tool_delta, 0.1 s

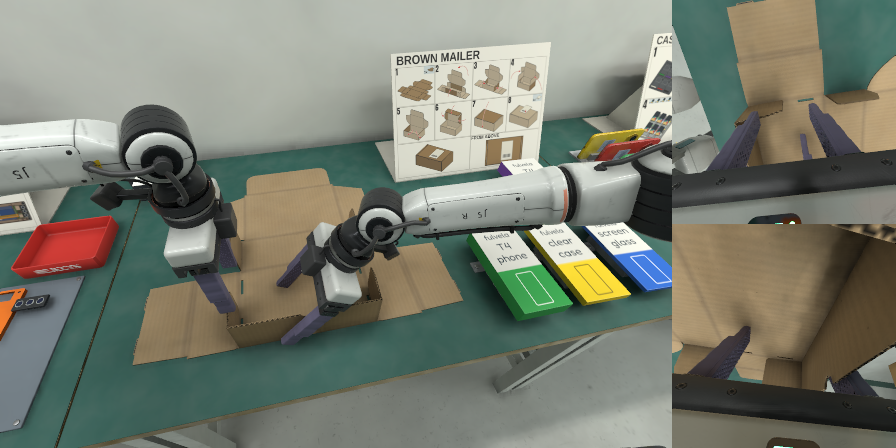R -87 500 251, -57 82 -10, 20 2 -98, 99. L -178 428 260, 0 100 0, -19 0 98, 74. Base. Camera 518, 0 74 67, 100 0 0

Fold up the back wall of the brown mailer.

R505500505499501501501 L500501502500500500499 B500500500
